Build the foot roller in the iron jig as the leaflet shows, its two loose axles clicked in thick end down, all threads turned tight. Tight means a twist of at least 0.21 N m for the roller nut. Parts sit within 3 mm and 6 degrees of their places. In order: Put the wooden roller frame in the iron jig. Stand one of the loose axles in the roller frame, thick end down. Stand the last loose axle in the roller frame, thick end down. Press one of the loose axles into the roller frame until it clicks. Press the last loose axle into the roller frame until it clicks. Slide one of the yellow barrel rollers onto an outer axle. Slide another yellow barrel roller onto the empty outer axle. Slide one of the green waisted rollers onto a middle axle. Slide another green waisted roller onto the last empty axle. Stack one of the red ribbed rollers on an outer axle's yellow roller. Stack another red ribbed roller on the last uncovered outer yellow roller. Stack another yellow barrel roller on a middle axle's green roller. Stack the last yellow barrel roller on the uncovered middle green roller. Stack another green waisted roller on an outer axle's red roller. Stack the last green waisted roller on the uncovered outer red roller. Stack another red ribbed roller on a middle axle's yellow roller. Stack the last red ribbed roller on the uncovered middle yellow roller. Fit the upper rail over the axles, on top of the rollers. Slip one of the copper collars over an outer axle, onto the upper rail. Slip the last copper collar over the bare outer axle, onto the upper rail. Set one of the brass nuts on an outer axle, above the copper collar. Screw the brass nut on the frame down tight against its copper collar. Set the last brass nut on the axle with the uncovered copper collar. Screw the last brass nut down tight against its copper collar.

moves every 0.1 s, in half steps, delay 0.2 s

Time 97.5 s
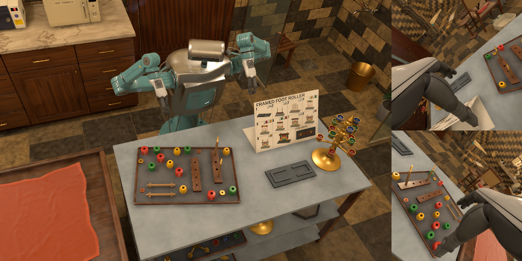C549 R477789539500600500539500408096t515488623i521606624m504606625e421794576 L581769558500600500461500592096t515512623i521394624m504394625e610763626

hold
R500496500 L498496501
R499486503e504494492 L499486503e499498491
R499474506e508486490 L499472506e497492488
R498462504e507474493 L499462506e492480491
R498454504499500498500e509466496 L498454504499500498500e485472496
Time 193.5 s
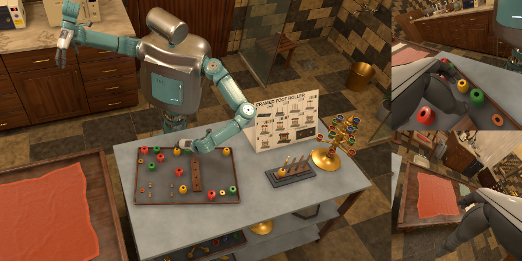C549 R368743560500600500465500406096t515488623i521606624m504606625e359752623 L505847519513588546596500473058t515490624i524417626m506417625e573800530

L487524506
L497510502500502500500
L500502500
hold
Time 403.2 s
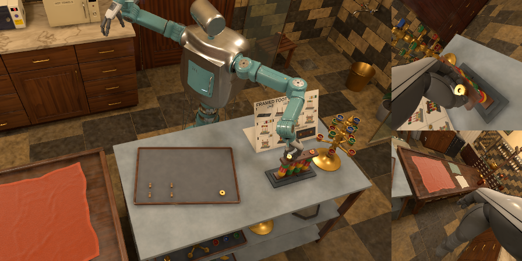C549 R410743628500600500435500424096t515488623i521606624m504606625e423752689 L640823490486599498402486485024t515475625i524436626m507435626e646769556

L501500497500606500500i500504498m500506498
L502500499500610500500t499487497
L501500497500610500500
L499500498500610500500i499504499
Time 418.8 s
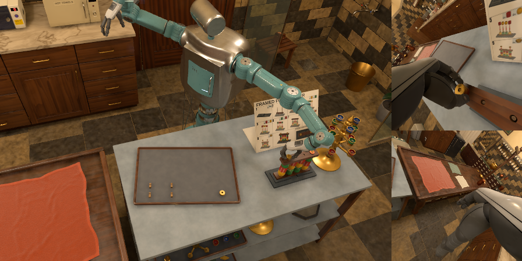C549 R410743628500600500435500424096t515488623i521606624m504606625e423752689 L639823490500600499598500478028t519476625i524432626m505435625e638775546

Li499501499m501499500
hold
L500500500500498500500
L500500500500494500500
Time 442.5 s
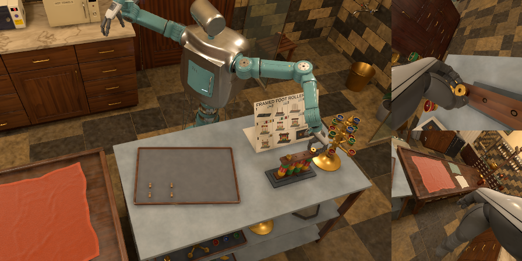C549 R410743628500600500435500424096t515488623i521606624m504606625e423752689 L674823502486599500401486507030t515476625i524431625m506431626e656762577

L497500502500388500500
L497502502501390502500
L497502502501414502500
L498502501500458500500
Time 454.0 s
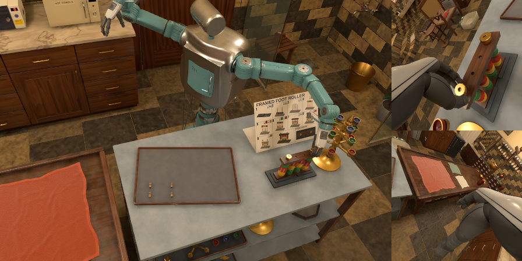C549 R410743628500600500435500424096t515488623i521606624m504606625e423753689 L674823502499599514488486598031t515476625i524430626m506430626e660767589

L501500502498398501500
L501500502498394501500e489474466
L503500501498392501500
L503500501498390501500
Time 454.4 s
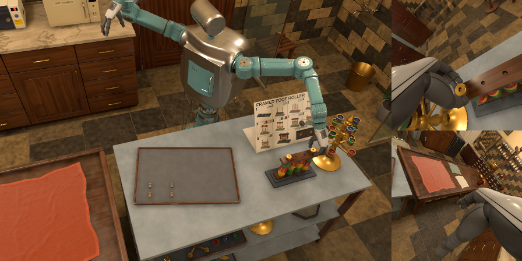C549 R410743628500600500435500424096t515488623i521606624m504606625e423752689 L674823502491599510431487571031t515476625i524430626m506430626e658758586

L501500502499390503500
L499500503500390500500
L499502503500390500500m500500499
L499502503500390500500t500500499
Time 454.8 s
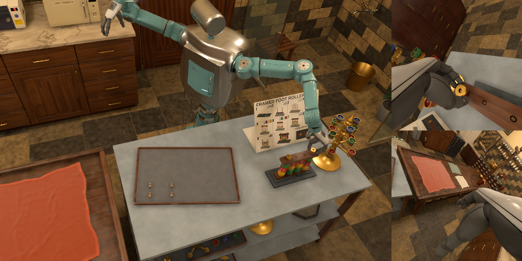C549 R410743628500600500435500424096t515488623i521606624m504606625e423752690 L674823502486599499401486499031t515476625i524430626m506430626e654759573

L497500502501390502500
L497500502501398502500
L497502502500436500500
L498502501500476500500
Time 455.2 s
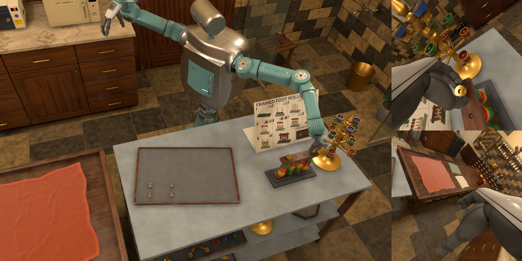C549 R410743628500600500435500424096t515488623i521606624m504606625e423752690 L674823502491599488439485422031t515476624i524430626m506430625e648766559

hold
hold
Lt500498500i500505499m500502500
Lt500496500i500507499m500504500
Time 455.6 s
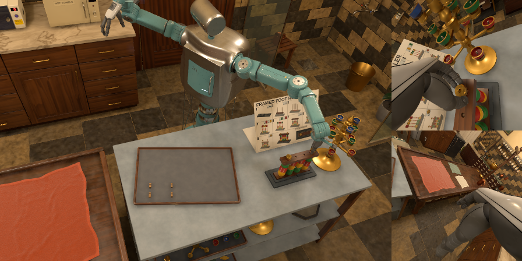C549 R410743628500600500435500424096t515488623i521606624m504606625e423752690 L673823502492599487448485416031t515476624i524430626m506430625e647767557

L502498499499504498500i500506500
Lt500501500i500504500m500504500
L500500500500508500500i500499500m500504500
L500500500500520500500m500504500
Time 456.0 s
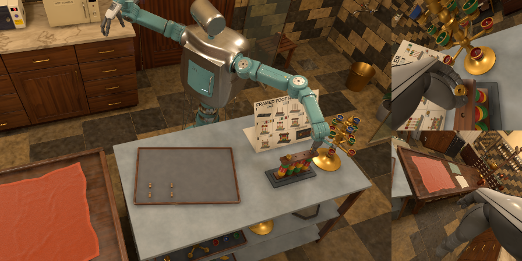C549 R410743628500600500435500424096t515488623i521606624m504606625e423752690 L674823502493599487447485417025t515474624i524436626m506434625e647766557

L502500499500554500500t500498500i500502500m501500500e519486533
L503500498500590500500t500494499i499505499m500501499
L502500499500608500500t501491499i499506499m500502499
L501500497499612498500m500504498
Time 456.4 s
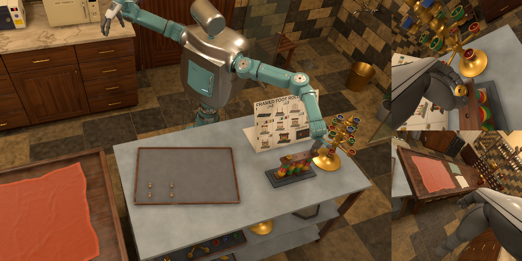C549 R410743628500600500435500424096t515488623i521606624m504606625e423752689 L674823502488599491419485443024t515475624i524436626m507435625e651763564

L501500497499612498500t500491498i500505499
L499500498500612500500t499491498
L499500498500612500500t499490498i499506499m500505499e520498569
L499500498500612500500
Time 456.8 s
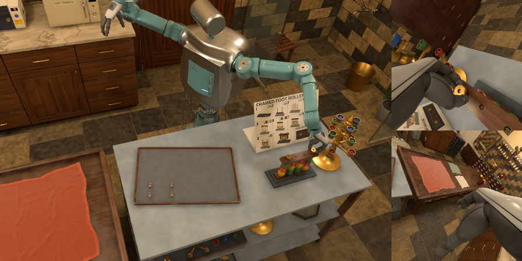C549 R410743628500600500435500424096t515488623i521606624m504606625e423752689 L674823502486599502403486522022t516473624i524437626m507436625e656757579

L501500497500608500500
L501500497500604500500
L502500499500600500500e510542522
L500500500500598500500
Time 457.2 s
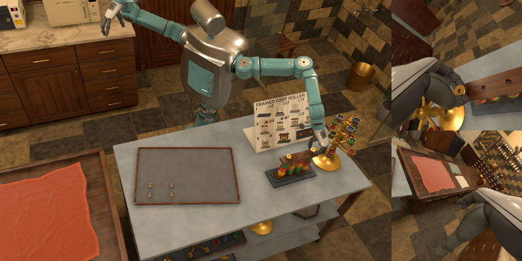C549 R410743628500600500435500424096t515488623i521606624m504606625e423752689 L673823502493599512449486585022t516473624i524438626m507436625e659760589

L501502502500598500500
L501502502500600500500
L501502502500604500500
L501502502500608500500t498490498
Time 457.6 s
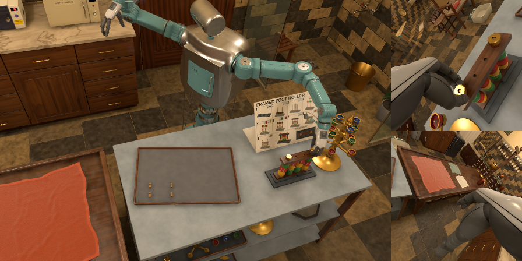C549 R410743628500600500435500424096t515488623i521606624m504606625e423752689 L673823502503599513518487597022t516473624i524437626m507436625e660771587

L501502502501608502500
L501502502503602501500
L501502502502592499500
L501502502502560499500
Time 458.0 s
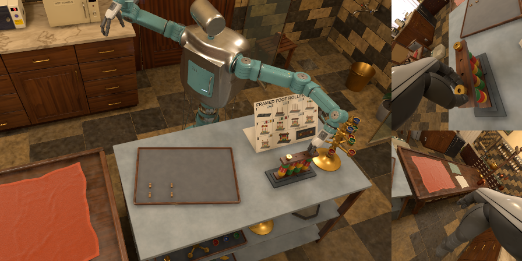C549 R410743628500600500435500424096t515488623i521606624m504606625e423752689 L673823502512599506586487549021t516473624i524437626m507435626e654775570

hold
L501502502503504501500
hold
hold
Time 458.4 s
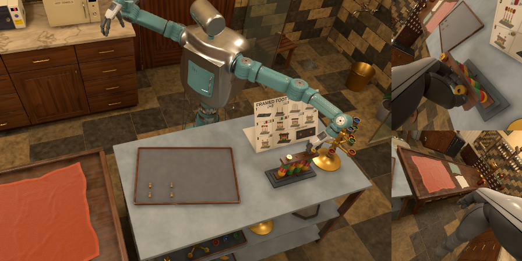C549 R410743628500600500435500424096t515488623i521606624m504606625e423753689 L673823502513599503594487532022t515473625i524437626m507435626e649774560

Lt498493498i500505498m499505498
Lt499497499i500502499m500502499
Lt500501500i500499500m500499500
Li499498500
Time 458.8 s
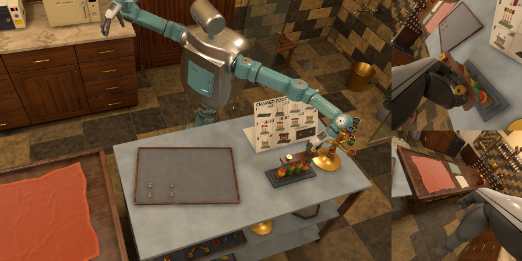C549 R410743628500600500435500424096t515488623i521606624m504606625e423752689 L673823502513599504594486532022t515473624i524437626m506435625e649774560

L501500502500500500500t500502500i499498500m500498500
Lt500503500i500498500m500498500
Lt500504500i500496500m500496500
Lt500502500
hold
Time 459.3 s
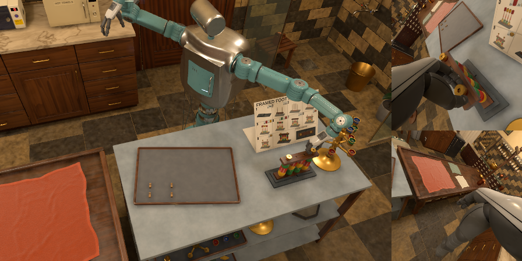C549 R410743628500600500435500424096t515488623i521606624m504606625e423752689 L673823502513599504594486532028t515476624i524434626m507432626e649774560

Lt500499500i500497500
Li500499500m500501500
L500500500500498500500
hold
L500500500500492500500
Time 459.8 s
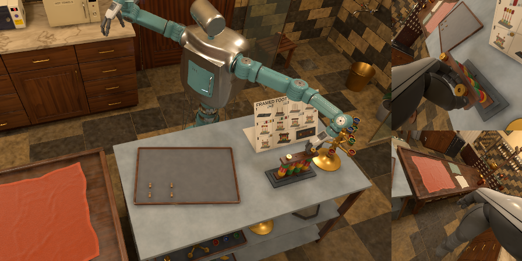C549 R410743628500600500435500424096t515488623i521606624m504606625e423752689 L673823502513599504594486532032t515476624i524430626m507430626e649774560

L502500499500482500500
L502500499500450500500
L502500499500416500500
L502500499498396501500
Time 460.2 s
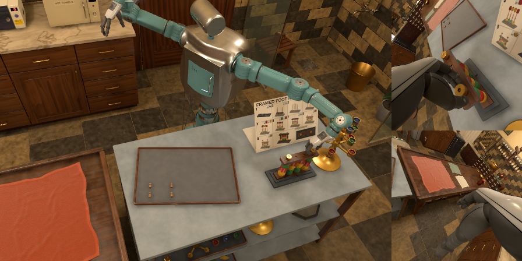C549 R410743628500600500435500424096t515488623i521606624m504606625e423752689 L673823502513599505589486543031t515476624i524430626m507431626e653774566

L502500499498388501500
L502500499499390503500
L502498499497396502500
L503498501498398501500
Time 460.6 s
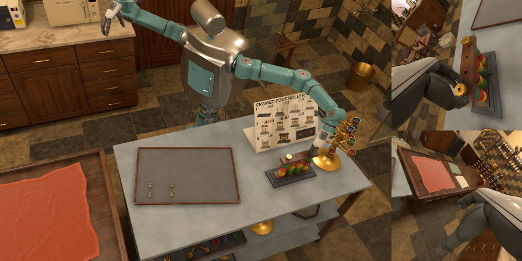C549 R410743628500600500435500424096t515488623i521606624m504606625e423752689 L674823502506599513535486593031t515476625i524430626m507431626e660771585

L503500501498400501500
L502500499498400501500e492452496
L500500500498400501500
L501500502498398501500
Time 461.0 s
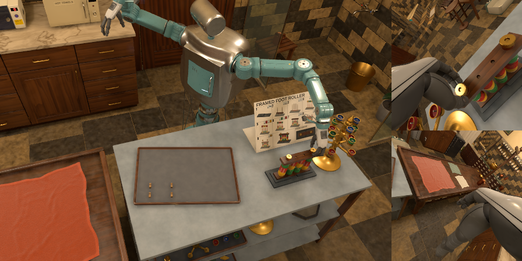C549 R410743628500600500435500424096t515488623i521606624m504606625e423752689 L674823502495599513463486592031t515476625i524430626m507431626e659760589

L501500502498392501500
L501500502498388501500
L501500502498386501500
L501500502498386501500e482522433
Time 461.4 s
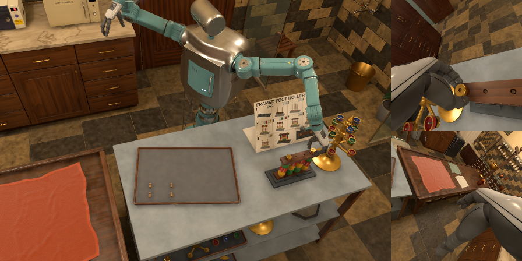C549 R410743628500600500435500424096t515488623i521606624m504606625e423752689 L674823502487599504406486530031t515476625i524430626m507431626e656755580

L499500503501388502500
L498500501501400502500
L497502502500438500500
L498502501
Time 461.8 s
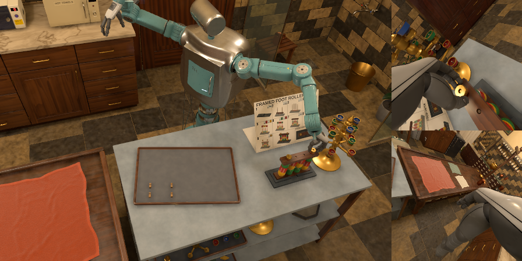C549 R410743628500600500435500424096t515488623i521606624m504606625e423752689 L674823502487599494409485460031t515476625i524430626m507431626e651760566

hold
hold
Lt500496500i500505500m500504500
L499500498t500494500i500507500m500506500
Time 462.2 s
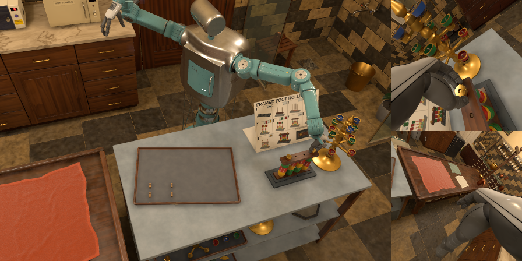C549 R410743628500600500435500424096t515488623i521606624m504606625e423752689 L674823502488599491418486445031t515476625i524430626m507431626e651761564

L500500500500502500500
L500500500500504500500t500501500i500507500m500506500
L500500500500508500500t500497499i500503499m500502499
L500500500500520500500t500492498i499504498m500503498
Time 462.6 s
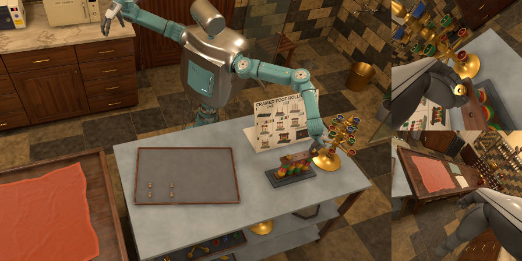C549 R410743628500600500435500424096t515488623i521606624m504606625e423752689 L674823502488599491417486446024t515474625i524435626m507435626e651761564

L499500498500556500500t501487497i499504498m500504498
L501500497500592500500t500487497i499505498
L501500497500610500500
L501500497500614500500t500489497i499506498m499505498e522488569
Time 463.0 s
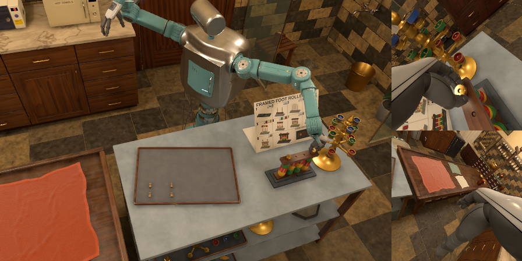C549 R410743628500600500435500424096t515488623i521606624m504606625e423752689 L673823502487599495405486472022t516473624i524436626m507436625e653758571

L501500497500614500500
L499500498500614500500
L499500498499608498500
L499500498499602498500
